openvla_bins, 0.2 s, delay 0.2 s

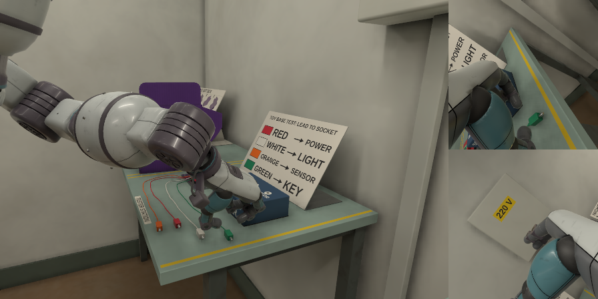R -28 -403 441, 45 -14 88, 89 12 -43, 119, tips 21 -13 152, 30 130 154, 6 130 155. L 7 156 605, -18 78 60, -91 10 -41, 20, tips 24 -30 134, 25 -86 135, 8 -54 93. Camera 335, 1 -97 -25

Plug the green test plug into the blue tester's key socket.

128 128 128 128 128 128 255 128 128 128 128 128 128 128 128 128 128 135 131 128 128 128 30 128 126 128 128 128 128 128 128 128
